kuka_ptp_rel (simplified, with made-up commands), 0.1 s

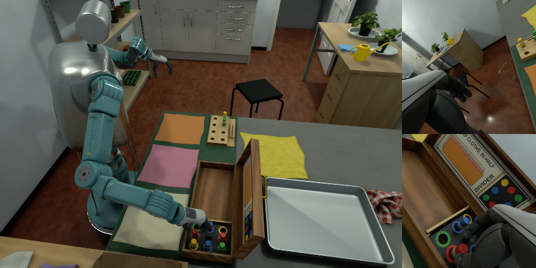R joints -31 41 68 85 72 -68 -33, 214 -707 86, 0 0 -100, 95 -32 0, 28, tips 15 26 124, 21 68 125, 4 68 125. L joints 50 38 -38 144 32 -113 58, 426 173 227, 9 0 -100, -100 4 -9, 70, tips 15 -4 125, 21 -89 126, 4 -89 125. Torso joints 272. Base. Camera 32 -1121 927, 34 68 -66, 90 -44 0

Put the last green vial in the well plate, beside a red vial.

R: PTP_REL {A1 -0.37, A2 -0.68, A3 -0.43, A4 4.77, A5 -1.47, A6 -0.68, A7 4.30}
R: GRIP(27.9)
L: GRIP(70.0)
